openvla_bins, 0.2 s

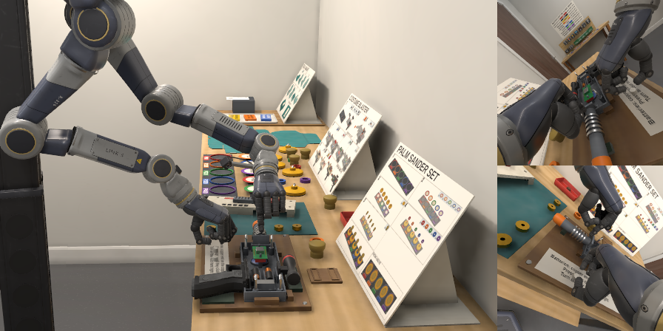R -79 193 1514, 7 96 27, 100 -8 2, 8, tips 17 31 107, 18 63 108, 6 43 74, -10 40 66, -22 39 59. L 33 150 1526, 1 99 -11, -4 11 99, 0, tips 21 -44 80, 17 -47 124, 6 -44 74, -10 -40 66, -22 -39 59. Base. Camera 614, 1 -96 -27

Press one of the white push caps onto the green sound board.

129 136 130 128 128 128 20 128 128 128 128 128 128 128 128 128 128 128 128 128 128 128 128 128 128 128 128 128 0 128 128 128 128 128 128 128 128 128 128 128 128 128 128 128 128 128 128
